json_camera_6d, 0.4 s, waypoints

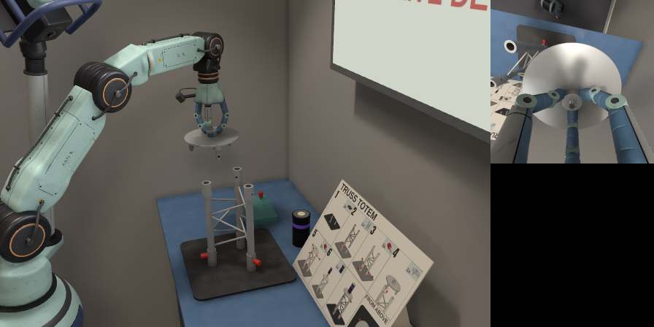R -101 -100 1430, 3 92 40, 7 -40 91, 25, tips 0 -20 146, 17 10 146, -18 11 146. Base. Camera 858, -4 -92 -40
{"arm": {"position": [-0.101, -0.100, 1.430], "rotation": [-0.997, -0.003, 0.078, 0.073, -0.400, 0.914], "gripper": 0.025, "thumb": [0.000, -0.020, 0.146], "index": [0.017, 0.010, 0.146], "middle": [-0.018, 0.011, 0.146]}, "base": [0.000, 0.000, 0.000]}

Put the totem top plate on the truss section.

{"arm": {"position": [-0.055, -0.042, 1.326], "rotation": [-0.936, 0.164, -0.311, -0.351, -0.368, 0.861], "gripper": 0.011, "thumb": [0.000, 0.000, 0.135], "index": [-0.008, -0.004, 0.130], "middle": [0.008, -0.004, 0.129]}, "base": [0.000, 0.000, 0.000]}
